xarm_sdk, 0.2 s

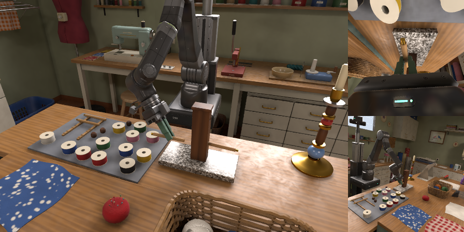R 543 25 102, 18 57 -80, -98 5 -18, 10. Base. Camera 1212 255 570, -84 -27 -48, -31 95 0
arm.set_servo_cartesian([543.0, 25.2, 101.9, -167.4, 34.7, -85.8])
arm.set_gripper_position(80)
base.move(0.0, 0.0, 0.0)

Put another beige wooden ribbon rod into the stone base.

arm.set_servo_cartesian([529.7, 35.6, 100.0, -167.6, 34.7, -85.7])
arm.set_gripper_position(2)
